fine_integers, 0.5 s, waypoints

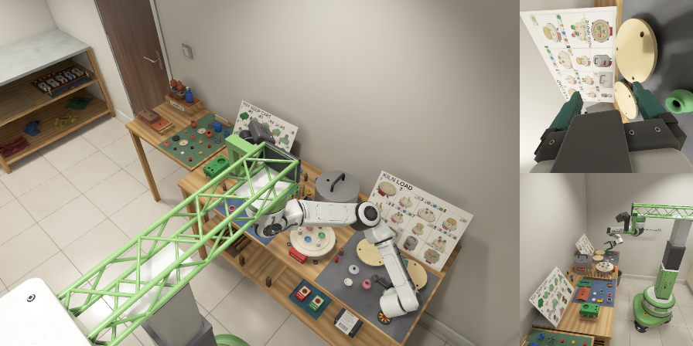R 702 -392 927, 89 23 -39, -36 -14 -92, 94. Base. Camera -229 -530 2305, 50 50 -71, 67 -74 -4
70202,-39216,92691,-16721,12383,-8752,9361,0,0,0

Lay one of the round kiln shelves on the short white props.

70357,-42742,89225,-14689,12236,-9661,9361,4,-9,2
